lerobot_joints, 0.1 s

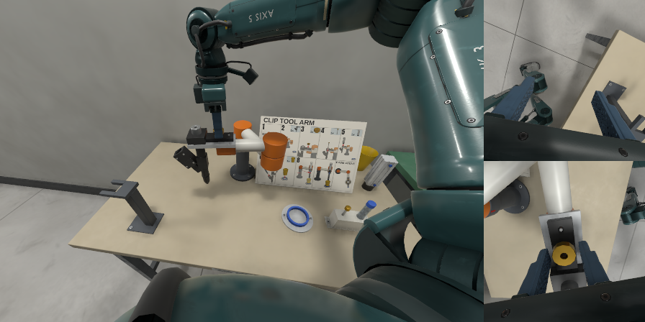R joints 132 21 -125 84 -49 80 151, 491 -117 346, -1 0 -100, -97 25 1, 39. L joints 139 82 -123 118 103 -101 106, 349 381 295, 0 -1 -100, 94 -33 1, 78. Torso joints 350. Base. Head -22 41. Camera 108 -31 566, 70 -28 -65, -37 -93 0
{"right_j1.pos": 131.7, "right_j2.pos": 21.1, "right_j3.pos": -125.3, "right_j4.pos": 84.1, "right_j5.pos": -48.9, "right_j6.pos": 80.2, "right_j7.pos": 151.2, "right_grip.pos": 35, "left_j1.pos": 139.2, "left_j2.pos": 82.1, "left_j3.pos": -123.2, "left_j4.pos": 117.7, "left_j5.pos": 102.9, "left_j6.pos": -100.6, "left_j7.pos": 105.6, "left_grip.pos": 71, "t1.pos": 349.7, "forward.pos": 0.0, "left.pos": 0.0, "turn_left.pos": 0.0, "pan.pos": -21.9, "tilt.pos": 40.8}

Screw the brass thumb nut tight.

{"right_j1.pos": 128.5, "right_j2.pos": 22.9, "right_j3.pos": -120.2, "right_j4.pos": 84.0, "right_j5.pos": -53.2, "right_j6.pos": 83.1, "right_j7.pos": 124.1, "right_grip.pos": 35, "left_j1.pos": 139.1, "left_j2.pos": 82.2, "left_j3.pos": -123.3, "left_j4.pos": 117.8, "left_j5.pos": 102.8, "left_j6.pos": -100.5, "left_j7.pos": 105.6, "left_grip.pos": 71, "t1.pos": 350.3, "forward.pos": -0.1, "left.pos": 0.0, "turn_left.pos": 0.0, "pan.pos": -21.9, "tilt.pos": 40.8}
